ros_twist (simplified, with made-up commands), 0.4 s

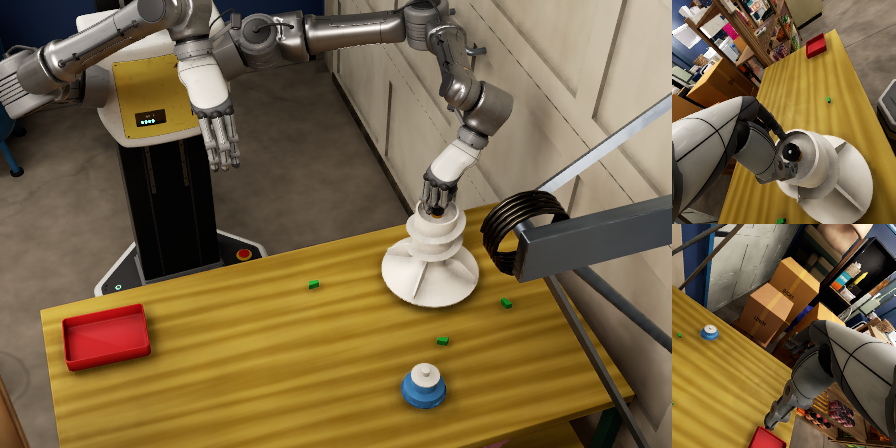R 614 11 528, 0 0 -100, 100 0 0, 104, tips 9 -10 133, 25 112 135, 7 113 135, -11 113 131. L 606 460 228, -1 1 -100, -40 92 1, 24, tips 14 -23 134, 17 -79 135, 6 -47 80, -11 -43 71. Base. Camera 1828 -244 1544, -66 26 -70, 35 94 1

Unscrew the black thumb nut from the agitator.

right_twist: {linear: {x: 0.000, y: 0.000, z: 0.000}, angular: {x: 0.00, y: 0.00, z: 0.00}}
right_gripper: {position: 0.104}
right_thumb: {thumb_x: 0.000, thumb_y: 0.000, thumb_z: 0.000}
right_index: {index_x: 0.000, index_y: 0.000, index_z: 0.000}
right_middle: {middle_x: 0.000, middle_y: 0.000, middle_z: 0.000}
right_ring: {ring_x: 0.000, ring_y: 0.000, ring_z: 0.000}
left_twist: {linear: {x: 0.001, y: 0.001, z: -0.022}, angular: {x: 0.00, y: -0.01, z: 0.00}}
left_gripper: {position: 0.015}
left_thumb: {thumb_x: 0.003, thumb_y: -0.012, thumb_z: 0.000}
left_index: {index_x: 0.001, index_y: 0.015, index_z: 0.000}
left_middle: {middle_x: 0.000, middle_y: 0.000, middle_z: 0.000}
left_ring: {ring_x: 0.000, ring_y: 0.000, ring_z: 0.000}
cmd_vel: {linear: {x: 0.000, y: 0.000}, angular: {z: 0.000}}
